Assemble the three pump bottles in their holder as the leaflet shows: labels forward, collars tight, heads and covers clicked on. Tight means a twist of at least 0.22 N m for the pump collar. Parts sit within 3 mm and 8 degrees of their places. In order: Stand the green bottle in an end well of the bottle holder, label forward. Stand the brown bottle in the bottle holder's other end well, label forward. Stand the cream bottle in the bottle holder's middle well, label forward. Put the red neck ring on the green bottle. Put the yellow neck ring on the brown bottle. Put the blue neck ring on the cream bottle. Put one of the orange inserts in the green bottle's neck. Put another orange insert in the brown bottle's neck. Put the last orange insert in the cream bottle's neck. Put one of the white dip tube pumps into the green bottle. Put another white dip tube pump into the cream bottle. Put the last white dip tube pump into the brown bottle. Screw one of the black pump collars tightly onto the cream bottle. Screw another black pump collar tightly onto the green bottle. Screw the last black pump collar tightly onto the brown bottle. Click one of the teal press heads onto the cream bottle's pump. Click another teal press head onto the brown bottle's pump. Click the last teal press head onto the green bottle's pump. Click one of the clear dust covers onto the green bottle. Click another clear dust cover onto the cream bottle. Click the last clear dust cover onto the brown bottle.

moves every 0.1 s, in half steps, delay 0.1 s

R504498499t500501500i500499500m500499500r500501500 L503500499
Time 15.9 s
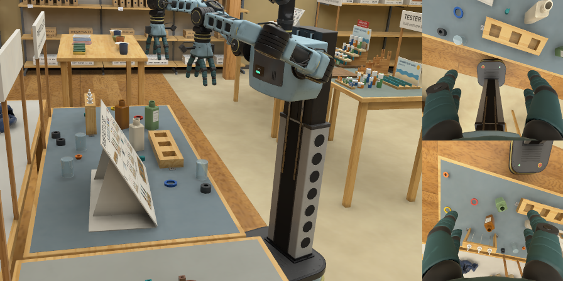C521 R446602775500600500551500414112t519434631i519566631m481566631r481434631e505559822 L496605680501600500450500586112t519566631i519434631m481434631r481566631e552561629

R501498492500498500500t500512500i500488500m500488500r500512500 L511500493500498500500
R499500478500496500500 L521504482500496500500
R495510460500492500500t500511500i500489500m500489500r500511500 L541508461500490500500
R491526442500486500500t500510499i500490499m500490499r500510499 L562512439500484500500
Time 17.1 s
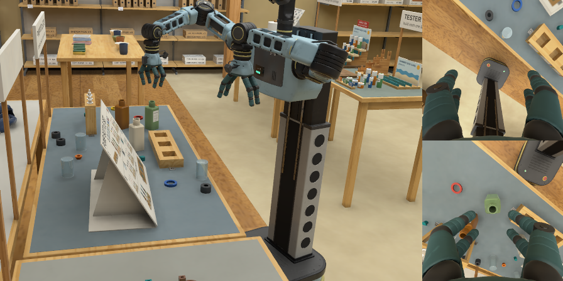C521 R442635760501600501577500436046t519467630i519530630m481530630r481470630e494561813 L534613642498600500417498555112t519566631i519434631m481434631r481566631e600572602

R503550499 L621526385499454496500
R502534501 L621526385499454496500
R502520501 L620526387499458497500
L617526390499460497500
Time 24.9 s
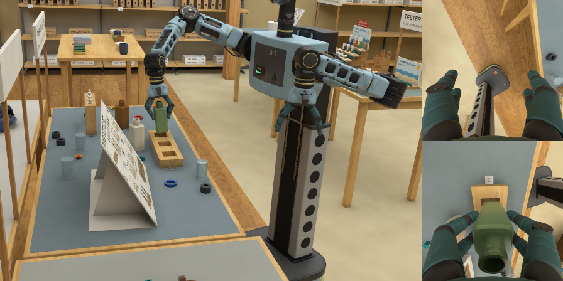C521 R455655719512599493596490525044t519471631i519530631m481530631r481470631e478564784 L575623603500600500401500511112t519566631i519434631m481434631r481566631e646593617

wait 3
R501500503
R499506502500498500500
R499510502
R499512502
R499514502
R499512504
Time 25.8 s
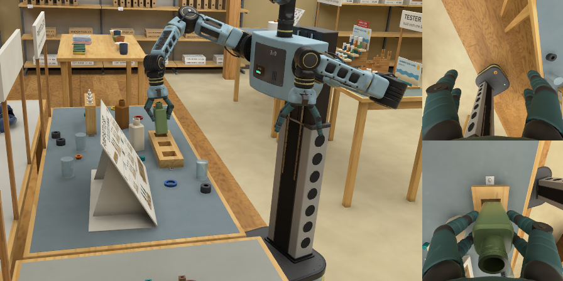C521 R455657719512599493596490526044t519471631i519530631m481530631r481470631e478565783 L575623603500600500401500511112t519566631i519434631m481434631r481566631e646593617

R495508507
R495502509
R493500508
R494500504
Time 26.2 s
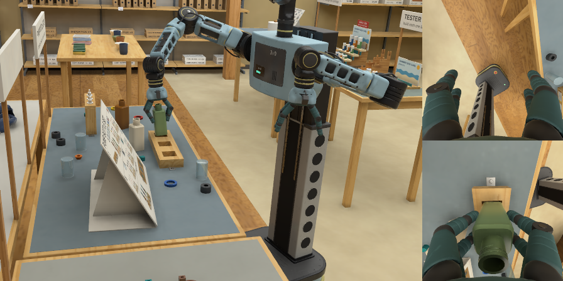C521 R454658720512599493596490526044t519471631i519530631m481530631r481470631e478566783 L575623603500600500401500511112t519566631i519434631m481434631r481566631e646593617

R499504502502500505500
R504508499505500510500
R508510496506500513500
R510510497506500513500
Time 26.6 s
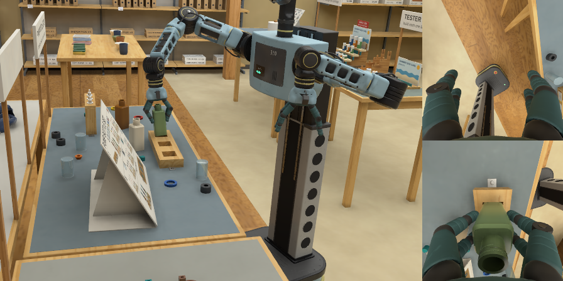C521 R454659720509599495596493526044t519471630i519531631m481530631r481470631e478565782 L575623603500600500401500511112t519566631i519434631m481434631r481566631e646593617

R510512497507500511500
R507508498506500508500
hold
hold
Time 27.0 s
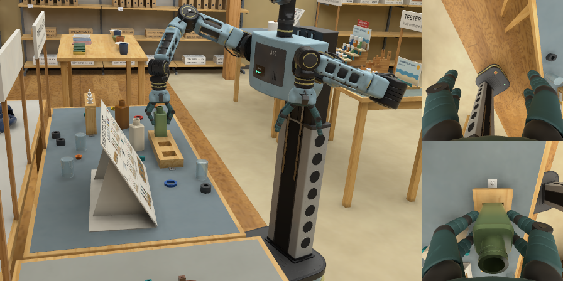C521 R455661719503600498597497526044t519471630i519531631m481530631r481470631e478563779 L575623603500600500401500511112t519566631i519434631m481434631r481566631e646593617

hold
R504510501501500503500e497508497
R507518498502500505500
R507524498
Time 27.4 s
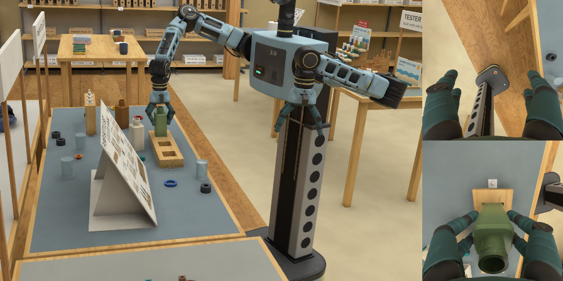C521 R456662719502600499597498526044t519471630i519531631m481530631r481470631e477564778 L575623603500600500401500511112t519566631i519434631m481434631r481566631e646594617

R503522499t500514496i500477493m500477493r500522493
R502516501t500505500i500492499m500492499r500508499
Rt500499500i500501500m500501500r500499500
R501502503t500497500i500503500m500503500r500497500
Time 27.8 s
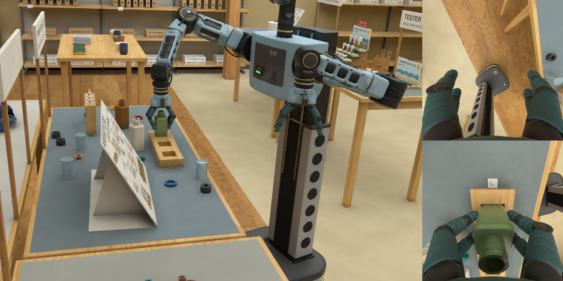C521 R456665718501600500597499526045t519470631i519531631m481531631r481470631e477565776 L575623603500600500401500511112t519566631i519434631m481434631r481566631e646594617

Rt500495500i500505500m500505500r500495500
Rt500490500i500509500m500509500r500491500
Rt500492500
Rt500495500i500505500m500505500
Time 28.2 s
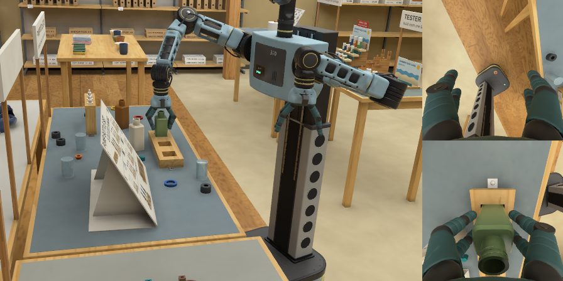C521 R456666718501600500597499526059t519462631i519537631m481537631r481463631e477565776 L575623603500600500401500511112t519566631i519434631m481434631r481566631e646594617

Ri500501500r500498500
hold
R501496503
R501484503
R501464503t500499500i500501500m500501500r500499500
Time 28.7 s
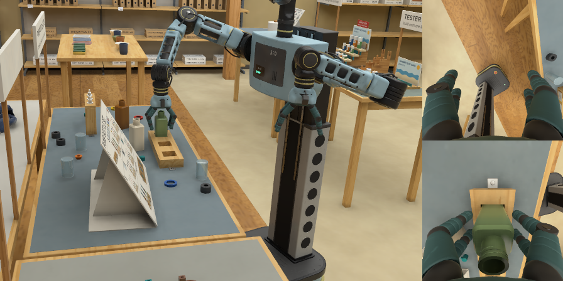C521 R456665718501600500597499526064t519460631i519540631m481540631r481460631e477564777 L575623603500600500401500511112t519566631i519434631m481434631r481566631e646594617

R501428503
R499396504
R487376512500496500500
R472374526500492500500
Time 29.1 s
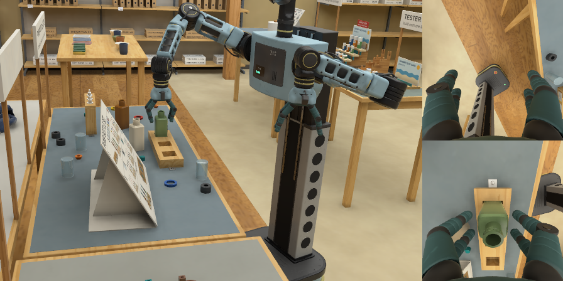C521 R456652719500600499597500526066t519459631i519541631m481541631r481459631e481558782 L575623603500600500401500511112t519566631i519434631m481434631r481566631e646594617

R444396550500482500500e518490553
R417426575500472500500e509510552
R393458594502460501500e501526545
R378482606502452501500e493536532
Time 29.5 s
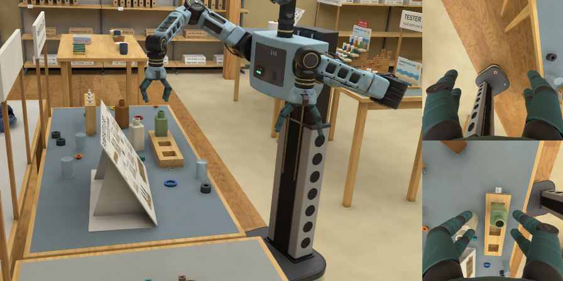C521 R445636727500600499593500537066t519459631i519541631m481541631r481459631e483558792 L575623603500600500401500511112t519566631i519434631m481434631r481566631e646594617

R375496609502448501500
R380500608502448501500
R391500600501454503500
R403502589501462503500
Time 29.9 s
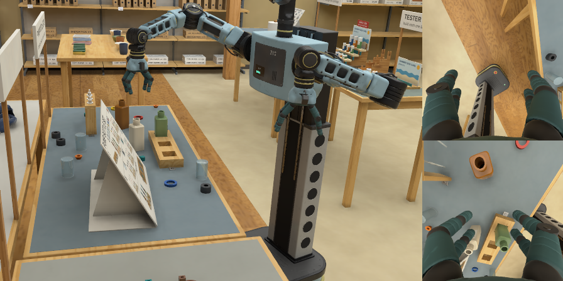C521 R424634745501600499578500563066t519459631i519541631m481541631r481459631e481564793 L575622603500600500401500511112t519566631i519434631m481434631r481566631e646594617

R419506573501472503500
R435514558501478503500
R457528538
R478538522
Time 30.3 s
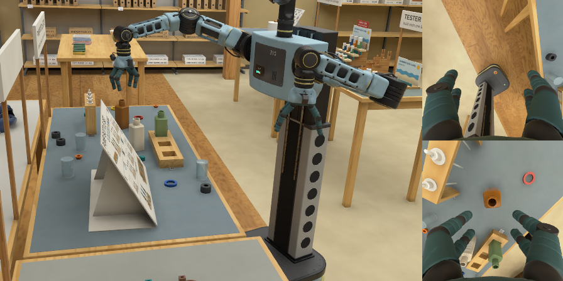C521 R411636757501600499566500575066t519459631i519541631m481541631r481459631e478569789 L575622603500600500401500511112t519566631i519434631m481434631r481566631e646594617

R492538510
R499528504
R501516503
hold
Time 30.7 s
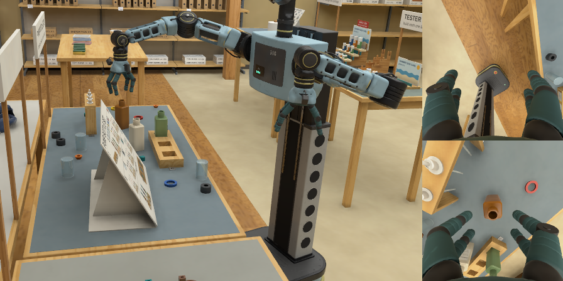C521 R408642759501600500565500576066t519459631i519541631m481541631r481459631e477571789 L575622603500600500401500511112t519566631i519434631m481434631r481566631e646594617

hold
hold
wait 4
R502516501500498500500
R502536501500496500500
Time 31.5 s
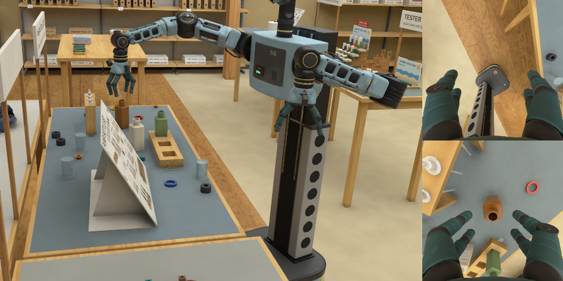C521 R408642759500600500565500576066t519459631i519541631m481541631r481459631e477571789 L575622603500600500401500511112t519566631i519434631m481434631r481566631e646594617

R504570499500492500500e490510473
R505596498500492500500e488500443
R506600500e488490413
R502568505e493488417
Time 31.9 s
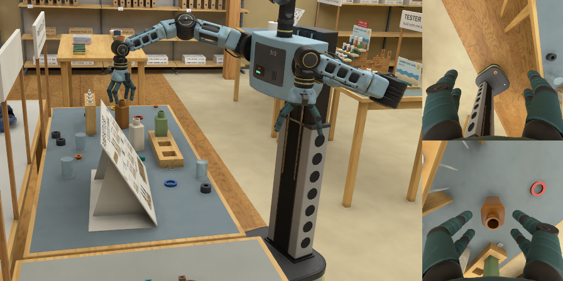C521 R409656758501600500561499579066t519459631i519541631m481541631r481459631e475572781 L575622603500600500401500511112t519566631i519434631m481434631r481566631e646594617

R498530506501500504500
hold
hold
hold
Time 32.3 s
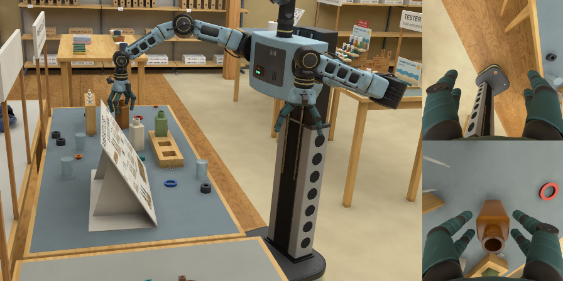C521 R409662759500600500561500579066t519459631i519541631m481541631r481459631e475571774 L575623603500600500401500511112t519566631i519434631m481434631r481566631e646594617

hold
hold
R502502501 L502504501
R504514501e500516500 L502514501e498512499
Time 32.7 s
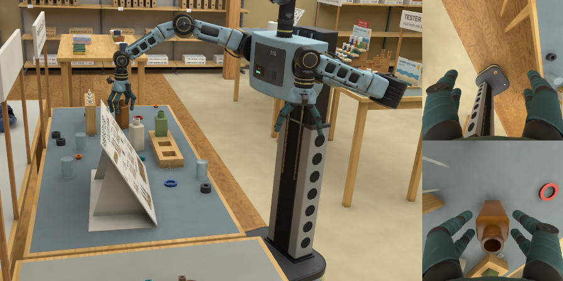C521 R409662759500600500561500579066t519459631i519541631m481541631r481459631e475571774 L575623603500600500401500511112t519566631i519434631m481434631r481566631e646594617

R503526503e500530500 L501526503e499524497
R501532503e500534500 L501530503e499532497
Re501526498 L502522501e499522497
R502508501 L502510501
